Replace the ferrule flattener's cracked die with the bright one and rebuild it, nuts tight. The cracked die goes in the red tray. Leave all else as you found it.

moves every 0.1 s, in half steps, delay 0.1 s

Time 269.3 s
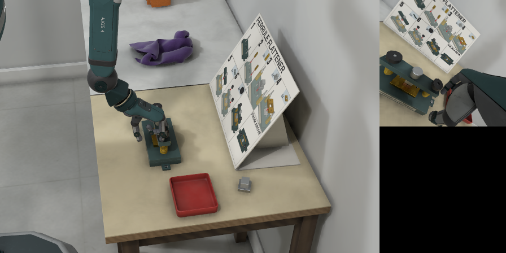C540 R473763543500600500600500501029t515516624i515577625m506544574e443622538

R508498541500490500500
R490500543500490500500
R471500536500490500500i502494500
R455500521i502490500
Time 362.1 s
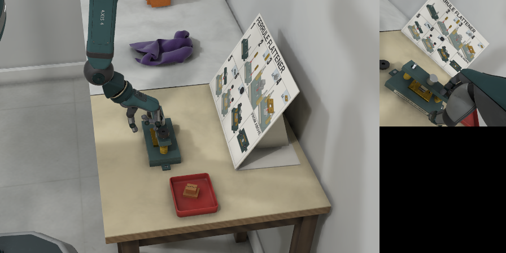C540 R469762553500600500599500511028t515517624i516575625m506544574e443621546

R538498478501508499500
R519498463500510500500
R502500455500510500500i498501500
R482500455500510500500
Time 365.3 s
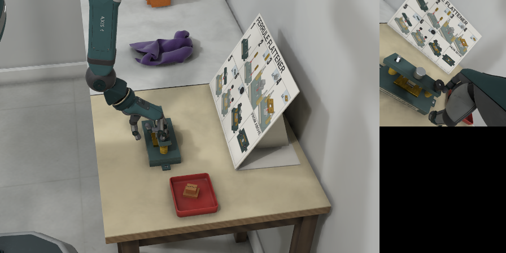C540 R469762544501600500600499503031t515517624i513581625m506544574e443622540

R489500550499488501500
R520502549500488503500i501500500
R542500526500494500500i500503500
R548500502500502500500i500504500
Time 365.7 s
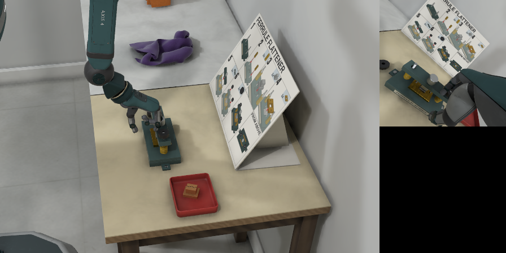C540 R469763553500600500599500511028t515517624i515574625m506544574e443622546

R536500479500506500500
R519500463500510500500
R500500453500512500500
R483500454500510500500
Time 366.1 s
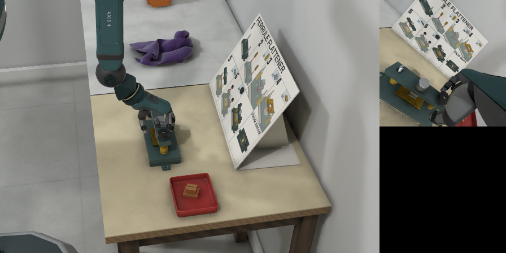C540 R476762549500600500600500507032t515517624i516583626m506544574e443622544

R464500468500506500500i499493500
R450500489i500491500
R449502513500496500500i501489500
R461502535500490500500i502488500
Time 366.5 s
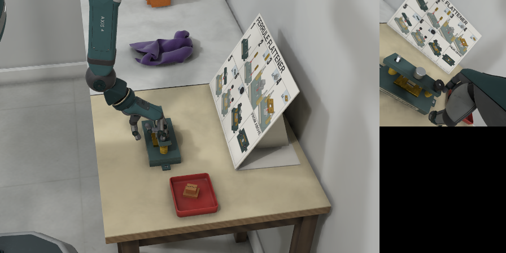C540 R469762544500600500600500503031t515517624i513582625m506544574e443622539

R489500550499486501500i502493500
R518500548499488501500i501500500
R542500526i500504500
R548500502500502500500
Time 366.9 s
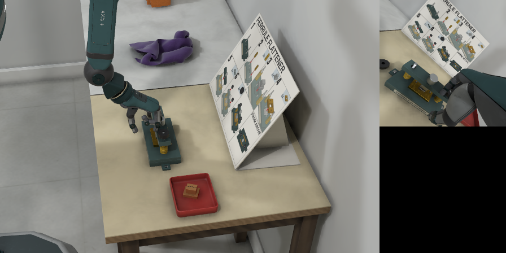C540 R469763553500600500599500511027t515517624i515574625m506544574e443622546

R536500479500508500500
R520500467500510500500
R508500469i498502500
R499500480500504500500
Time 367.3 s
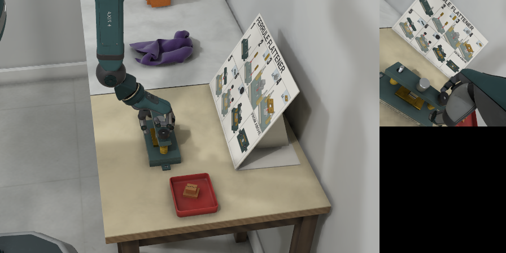C540 R476763550500600500600500507031t515517624i516581626m506544574e443622544

Ri498495499
Ri499494499
Ri499493499
R493500493i500492500
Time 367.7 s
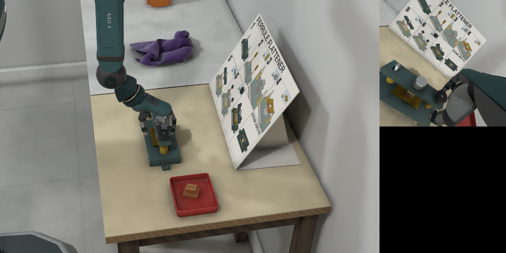C540 R476763549500600500600500506031t515517624i514582625m506544574e443622543

R488500481500504500500i500491500
R479500469500508500500i500490500
R462502473i501488499
R450502489i502488499
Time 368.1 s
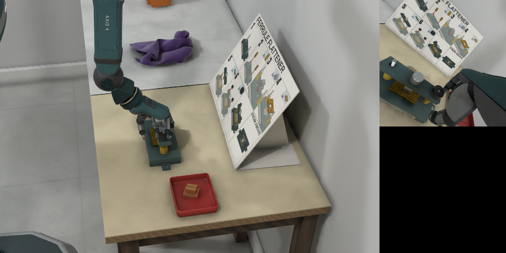C540 R474763545501600500600499503031t515517624i513581625m506544574e443622540

R449502515499496501500i503488499
R461500538499490501500
R491500547500488500500i500502500
R520500543500488500500i499506501
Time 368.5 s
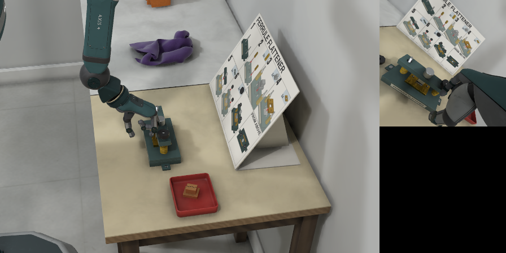C540 R466763549500600500600500507025t515517624i516570624m506544574e443622542

R540500524500494500500i499506501
R550500503500502500500
R538500481500506500500i500502500
R520498464500510500500
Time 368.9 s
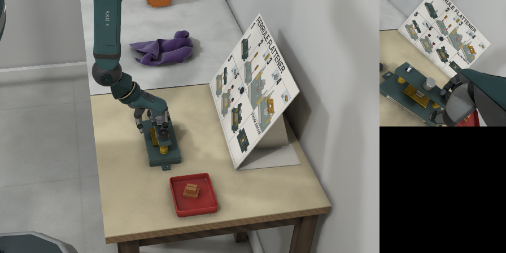C540 R474763553500600500599500510027t515517624i516574625m506544574e443622546

R500500453500512500500i498503500
R483500454500510500500
R464500468500508500500i498493499
R452500487i500490499
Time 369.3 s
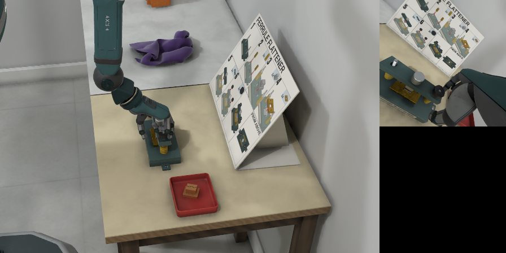C540 R474763545501600500600499504033t515517624i514585626m506544574e443622541

R451502511499496501500i501489499
R460500534499490501500i502489500
R489500550500486500500i502494500
R520502549500488500500i501500501
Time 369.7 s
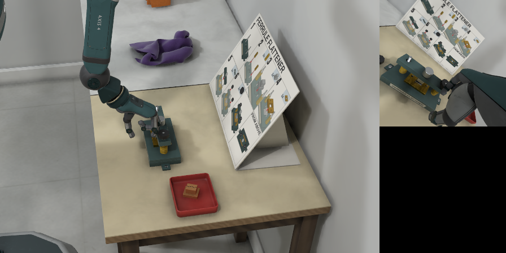C540 R466763548500600500600500507028t515516624i515574625m506544574e443622542

R542502526i500503500
R548500502500502500500i500503500
R536498482500506500500i500502500
R520498473500508500500
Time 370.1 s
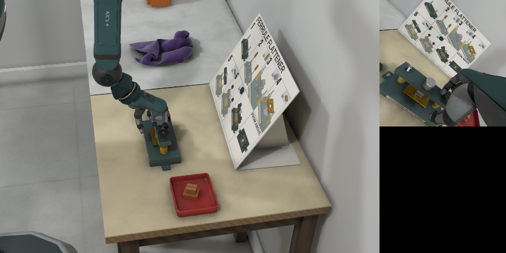C540 R474763552500600500599500510027t515517624i516574625m506544574e443622546

R509498473i498503500
hold
Ri497498500
Ri497496500
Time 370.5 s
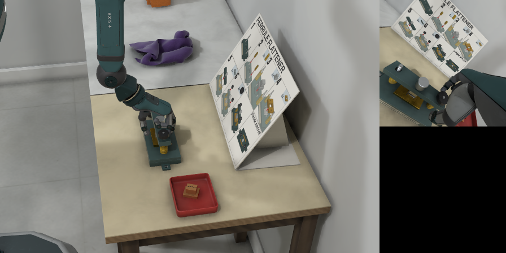C540 R476763550500600500600500508031t515517624i517581625m506544574e443622543

R495500490i497495500
R488500475500506500500i498493500
R479502464500510500500i499492500
R464502468501508501500i500489499
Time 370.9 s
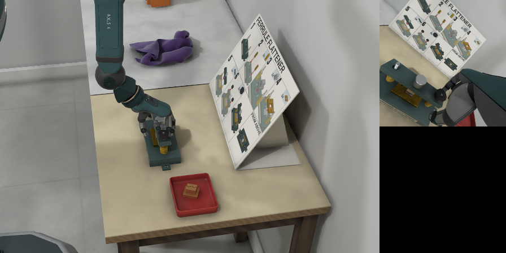C540 R476763547501600500600499505033t515517624i514585626m506544574e443622542

R451500484i501488499
R449500513500496500500i502487499
R459502538500490500500
R490500548500486500500i501500500
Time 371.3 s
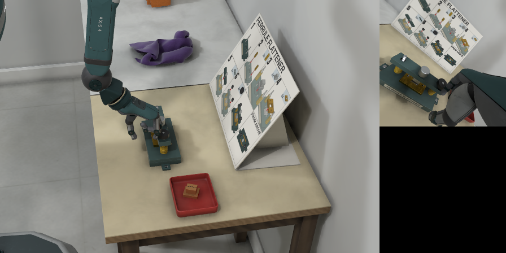C540 R467763546500600500600500505027t515517624i514573625m506543574e443622540

R520500543499488501500i501504500
R542500523i500505500
R550500503500502500500
R538500483500506500500
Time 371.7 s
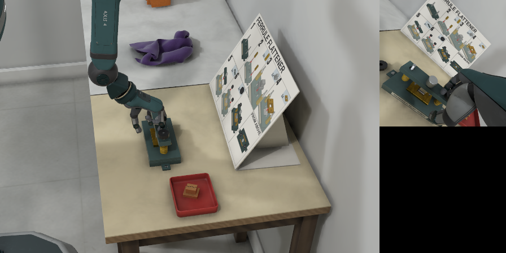C540 R470763553500600500599500511028t515517624i515576625m506544574e443622546

R522498471500508500500i499504501
R509498473
Ri498504501
R501500482501504499500i497502500
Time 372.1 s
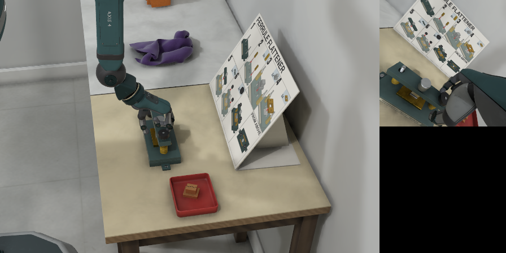C540 R476763551500600500600500508029t515517624i518578626m506544574e443622544

hold
Ri496500499
R501500487i496500499
R507500501501500501500t500505499i499493499
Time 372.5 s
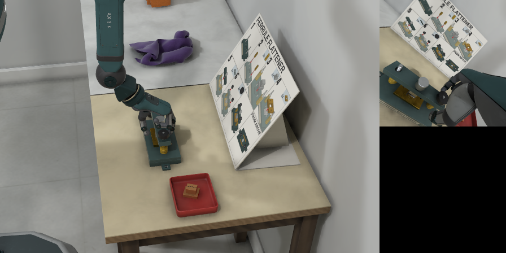C540 R476763549501600500600499507031t515517624i516582626m506544574e443622543

R513498515500498500500t501512499i501486499m500500497
R510482512500496500500t501518497i502481497
R503464508t501517497i502483497m500500497
R495464517500496500500t499491501i498506501m500500502
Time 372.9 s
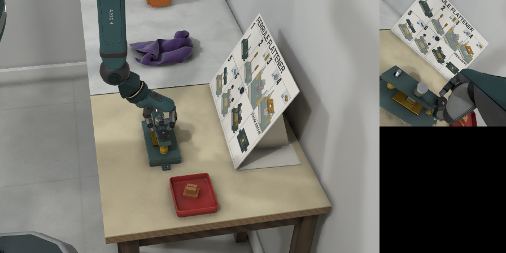C540 R478760552500600500600500509009t516531622i517566624m506544571e443621545

R491474536500492500500i498512503m500500502
R489486561500486500500m500500502
R485498580500480500500i500503500m500500502
R481512587500478500500
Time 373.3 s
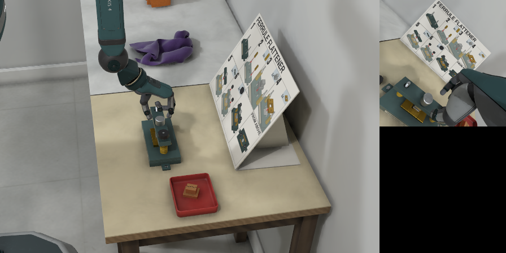C540 R476756561500600500599500517025t515520624i515575626m506544573e440615550

R481522590500478500500
R481524587501480501500
R484526581501482501500
R485536568500484500500
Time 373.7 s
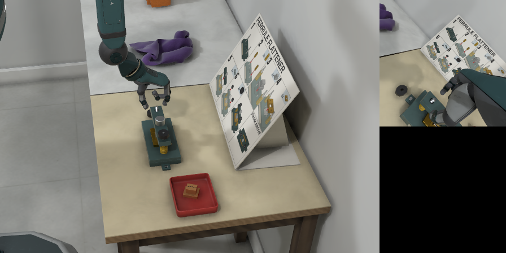C540 R473760579500600500595500532026t515518624i515575625m506544574e439619562

R486548558500486500500
R489556555500488500500
R489558553501488499500
R490550546501490499500
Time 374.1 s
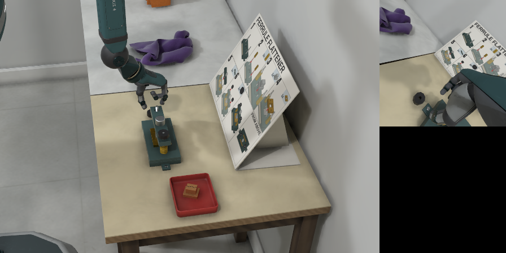C540 R470771591500600500591500541026t515518624i515575625m506544574e437629571

R491538536500492500500
R493520521
R497506509
hold
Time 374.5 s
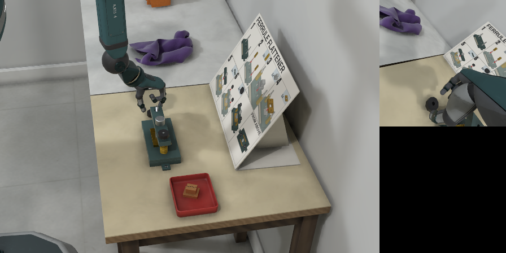C540 R469777597500600500589500546026t515518624i515575625m506544574e436637576

hold
R500516500
R499530499
R499532499501500499500
R500524500
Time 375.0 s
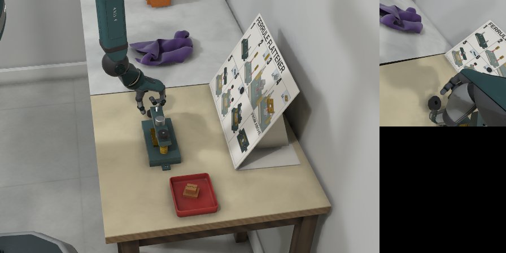C540 R469781597500600500589500546026t515518624i515575625m506544574e436640576

R500512500
hold
hold
hold
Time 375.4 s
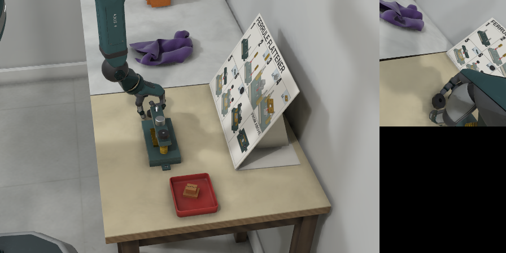C540 R469784597500600500589499546026t515518624i515575625m506544574e436644576

Rt501505500i500496500
hold
Ri500496500
Rt500503500i500496500
Rt500503500i500496500
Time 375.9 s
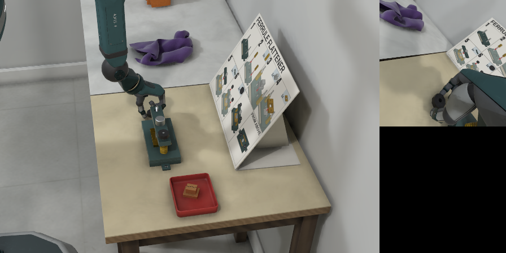C540 R469784597500600500589499546019t515523624i516571625m506544574e436644576

Rt500503500i500496500
Rt500503500i500495500
Ri500497499
Rt500509498i501490497m500500497
R500500500t501516496i502484495
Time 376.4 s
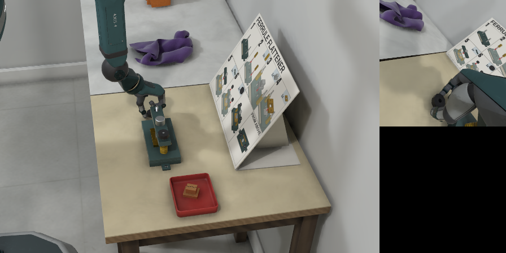C540 R469784597500600500589499546016t515525624i515568626m506544574e436644576

Rt501518495i502484495m500500497
Rt502518495i502484495m500500497
Rm500500497
Ri502483495m500500497
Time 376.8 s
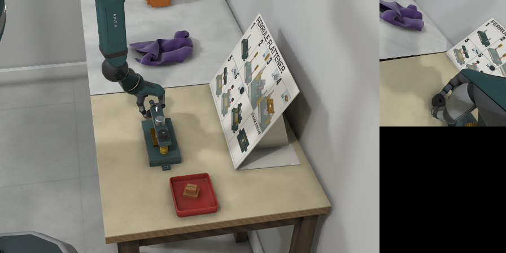C540 R469784597500600500589499546014t515526624i516566625m506544571e436644576

Rm500500497
R500494500
R500486500m500500497
R501470496499500501500
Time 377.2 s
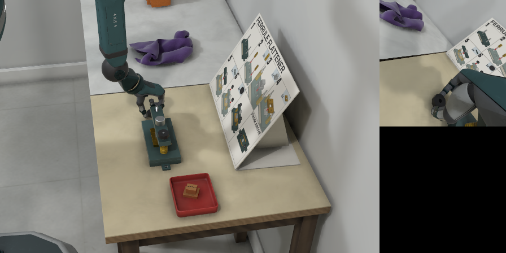C540 R469784597500600500589499546014t515526624i515566625m506544567e436643576

R503454489499502501500m500500497
R507434479500506500500
R510420466500508500500
R512416459500510500500m500501499
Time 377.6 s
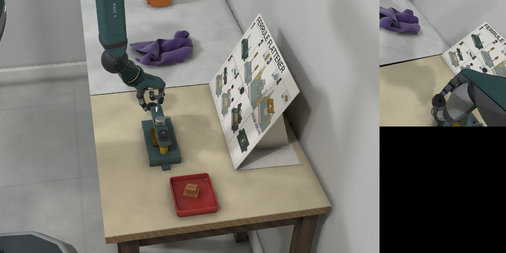C540 R469774595500600500590500544014t515526624i515566625m506544564e437634575

R513422454500510500500
R514440453499510501500
R514464453499512501500
R512490459500510500500
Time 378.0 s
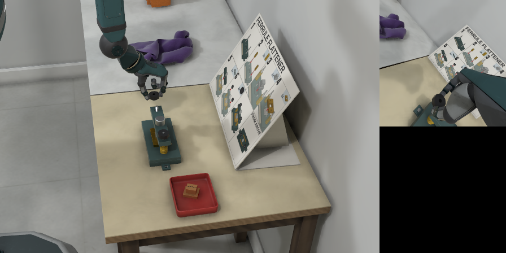C540 R472758586500600500593500537014t515526624i515566625m506545563e436618568

R510510466500508500500
R508516477
R504510490500502500500
hold
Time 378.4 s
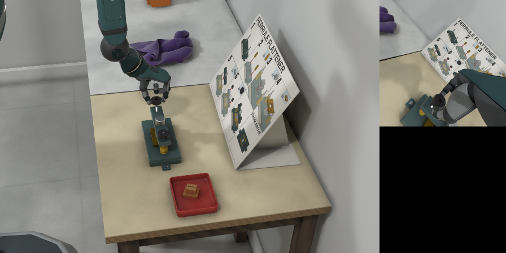C540 R474758579500600500595500532014t515526624i515566625m506545563e438618563

hold
hold
R500500497
R498500496
hold
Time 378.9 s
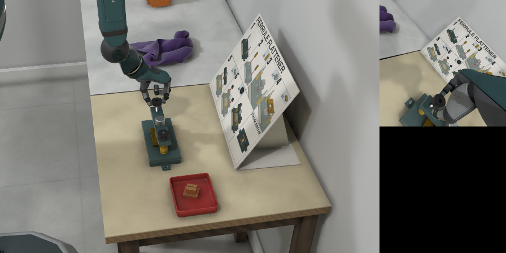C540 R474759579500600500595500531014t515526624i515566625m506545563e438618563

R500504497
R501508499
R500510500
R500510500
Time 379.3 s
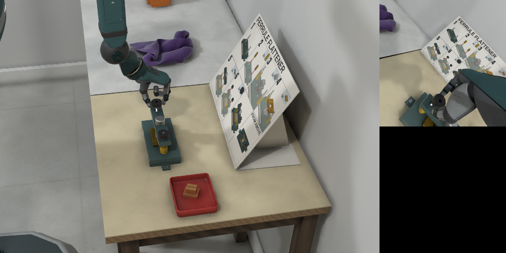C540 R474759578500600500595500531014t515526624i515566625m506545563e438619563

R500510500
R500508500
R499508499
R499508499
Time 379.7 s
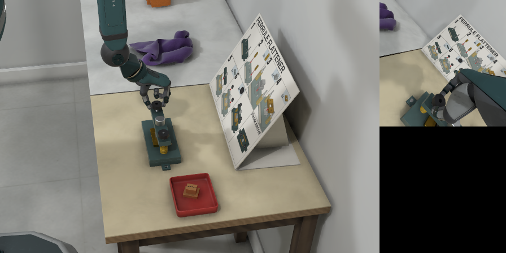C540 R474761578500600500595500531014t515526624i515566625m506545563e439621563

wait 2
R500500497t500513497i502487497
Rt500504499i501495499
R499498499t500499500i500501500
Rt500497500i500503500
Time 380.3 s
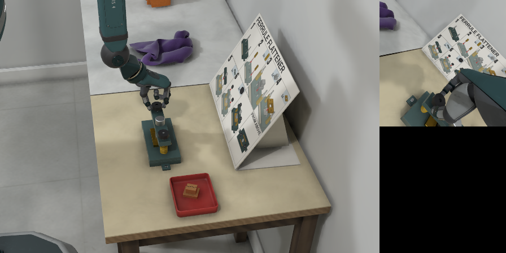C540 R474762578500600500595500531015t516526624i515567625m506545563e439622563

Rt500495500i500504500
Rt500491500i500509500m500499505
Rm500498507
R499498499i500504500m500498508
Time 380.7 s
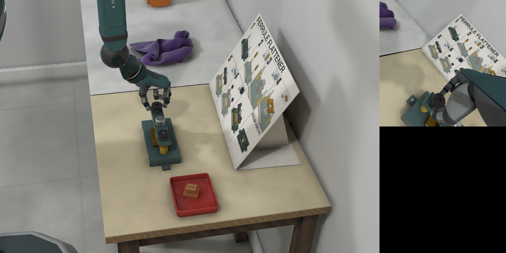C540 R474762578500600500595500531023t516521624i515573625m506544564e439622563

R486498495m500500506
R473498491m500501504
R475500479500504500500t499500500
R482500467500506500500m500500502
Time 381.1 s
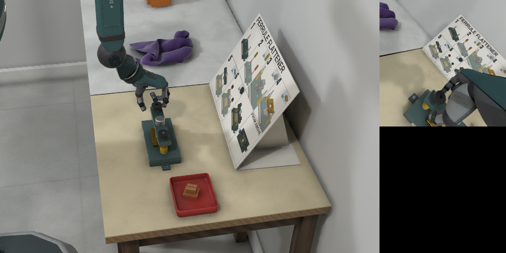C540 R471762577500600500595500531030t516516624i515580625m506543573e439621563

R471502467499506501500i501493500m500500501
R457500479i501491500
R449500501499496501500i502490500
R454502528500490500500i502490499
